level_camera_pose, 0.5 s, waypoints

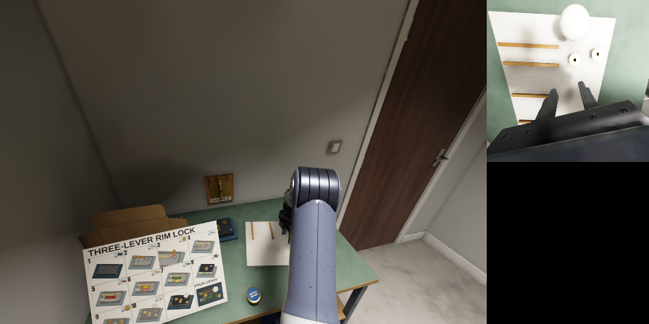R 202 694 572, 0 100 0, 35 0 -94, 42. Base. Camera 776, 0 47 88, 100 0 0
R550673393500600500535500406042 B500500500

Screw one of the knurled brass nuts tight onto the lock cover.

R563679390500600500535500406042
